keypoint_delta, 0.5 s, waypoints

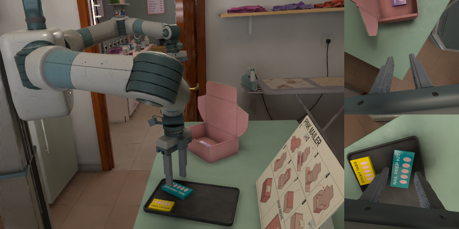R -16 549 903, -1 100 0, 66 0 75, 60. L 3 360 1442, 5 99 -9, -85 0 -52, 36. Base. Camera 610, -2 33 94, 100 6 0

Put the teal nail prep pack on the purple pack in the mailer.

R501540499500500501500500501 L500500500 B500500500
